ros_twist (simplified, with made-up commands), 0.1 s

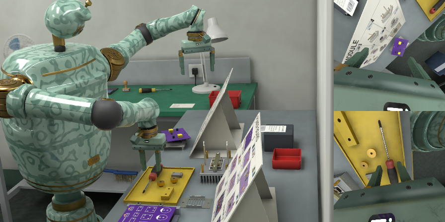R 300 127 57, 0 -1 -100, -96 -29 0, 42. L 297 505 324, -2 0 -100, -71 -70 1, 110. Base. Camera 1280 -1211 754, -53 80 -29, 84 53 -8

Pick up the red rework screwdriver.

right_twist: {linear: {x: 0.000, y: 0.000, z: 0.000}, angular: {x: 0.00, y: 0.00, z: 0.00}}
right_gripper: {position: 0.042}
left_twist: {linear: {x: 0.000, y: 0.000, z: 0.000}, angular: {x: 0.00, y: 0.00, z: 0.00}}
left_gripper: {position: 0.110}
cmd_vel: {linear: {x: 0.000, y: 0.000}, angular: {z: 0.00}}
